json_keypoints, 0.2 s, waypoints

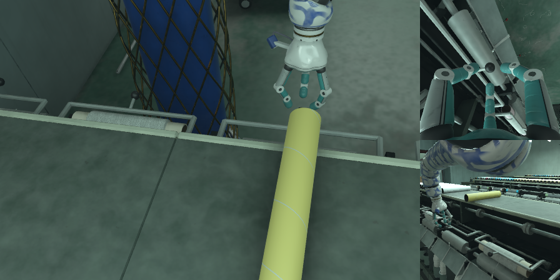R 412 529 1109, 22 0 -97, -49 87 -11, 45, tips 0 -31 147, 26 15 147, -26 15 146. Camera 1060 564 1767, -59 -25 -77, -25 96 -12
{"arm": {"points": [385.4, 529.7, 1225.8, 428.0, 501.4, 1112.6, 396.4, 557.5, 1105.2], "thumb": [0.0, -30.8, 146.5], "index": [26.0, 15.3, 146.5], "middle": [-26.1, 15.3, 146.3]}}

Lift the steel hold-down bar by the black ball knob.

{"arm": {"points": [392.6, 529.9, 1194.9, 432.8, 505.2, 1081.1, 406.1, 553.9, 1074.8], "thumb": [0.0, -25.8, 144.5], "index": [20.0, 11.3, 144.5], "middle": [-21.1, 12.3, 144.3]}}
